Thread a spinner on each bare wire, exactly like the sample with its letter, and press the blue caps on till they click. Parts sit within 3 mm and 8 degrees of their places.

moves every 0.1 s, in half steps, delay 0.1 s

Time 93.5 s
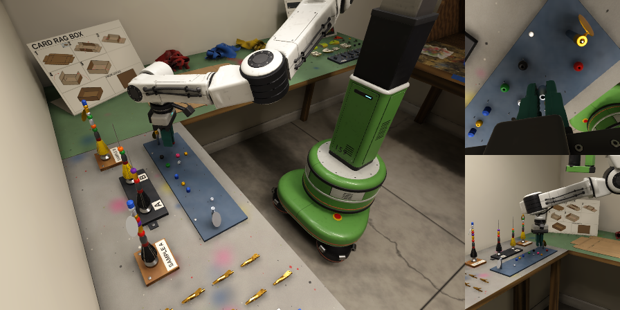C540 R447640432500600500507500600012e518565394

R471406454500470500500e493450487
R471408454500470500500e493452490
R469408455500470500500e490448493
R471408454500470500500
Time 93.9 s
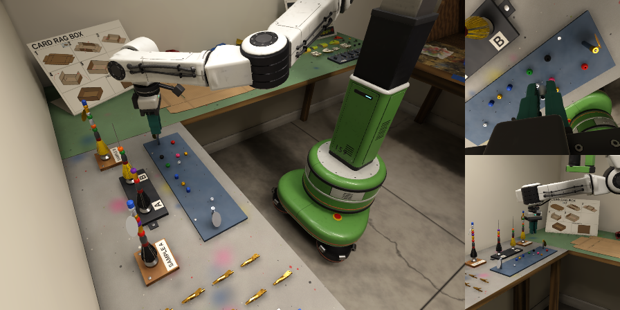C540 R441621423500600500486500599012e517554391

R469408452500470500500
R469408452500470500500
R464416449500472500500
R458428446500474500500
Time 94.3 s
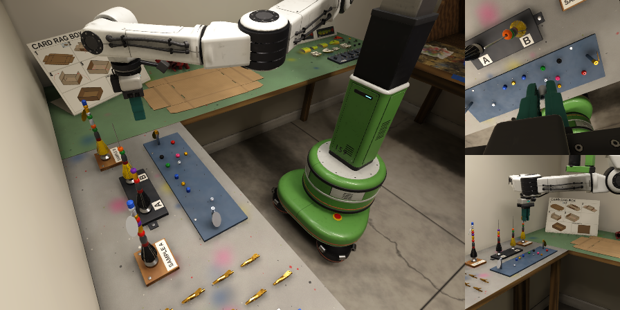C540 R435602413500600500465500594012e515544391

R454450444500474500500e468460521
R453468446499476501500
R459486456499482501500
R471496472499490501500
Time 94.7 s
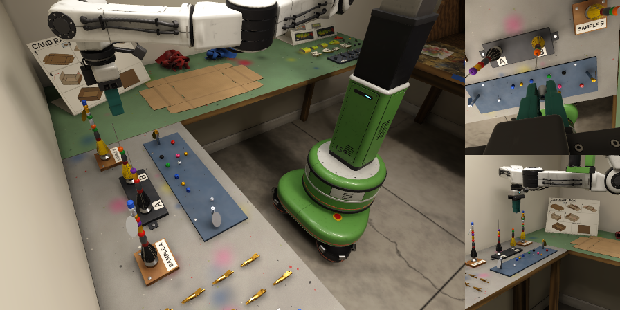C540 R426592401500600500449500586012e509537395

R485502487
R496500496
R500500500500500500500
hold
hold
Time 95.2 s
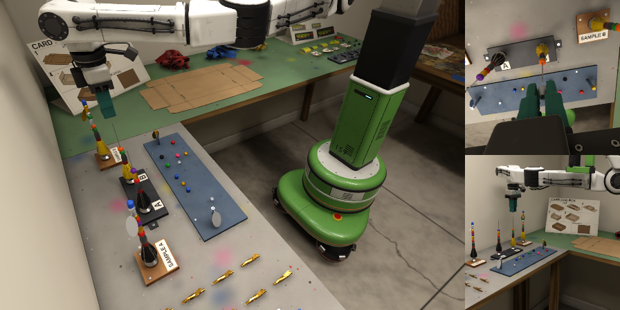C540 R423592398500600500446500584012e505536398

R501508501
R501518501
R501522501
R500520500
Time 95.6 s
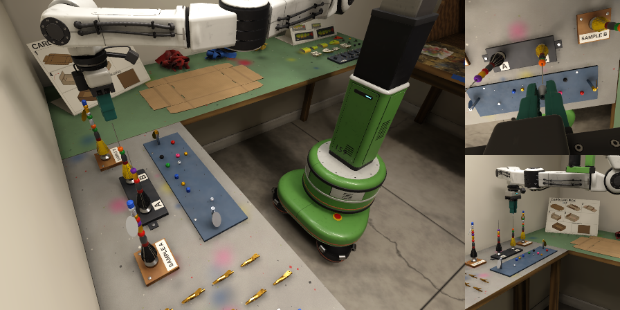C540 R423595399500600500446500584012e505537398

R500520500
R500524500
R501538501
R500554500
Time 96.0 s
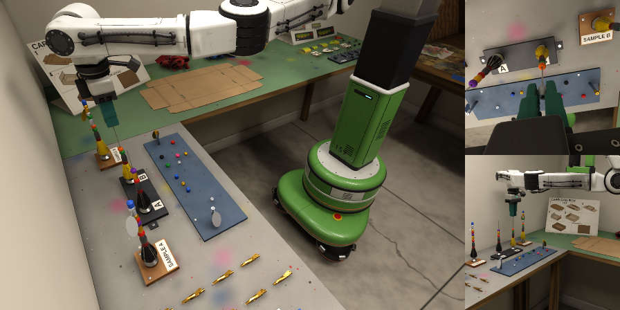C540 R423600399500600500446500584012e505540398

R500564500
R500566500
R500552500e500522506
R500534500
